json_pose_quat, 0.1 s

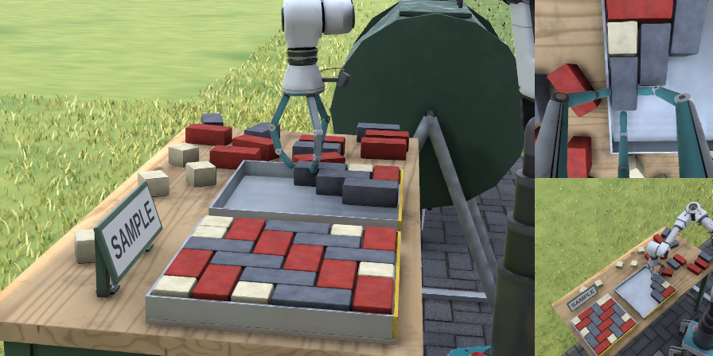R 486 -91 49, -6 3 -100, 77 63 -3, 54, tips 0 -35 198, 32 18 199, -26 14 198. Base. Camera 905 1600 518, -19 -94 -28, -98 19 2
{"arm": {"position": [0.486, -0.091, 0.049], "rotation": [0.031, -0.429, -0.903, 0.001], "gripper": 0.054, "thumb": [0.000, -0.035, 0.198], "index": [0.032, 0.018, 0.199], "middle": [-0.026, 0.014, 0.198]}, "base": [0.000, 0.000, 0.000]}

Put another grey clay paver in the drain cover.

{"arm": {"position": [0.487, -0.092, 0.048], "rotation": [0.031, -0.428, -0.903, 0.000], "gripper": 0.067, "thumb": [0.000, -0.042, 0.199], "index": [0.037, 0.020, 0.199], "middle": [-0.034, 0.019, 0.199]}}
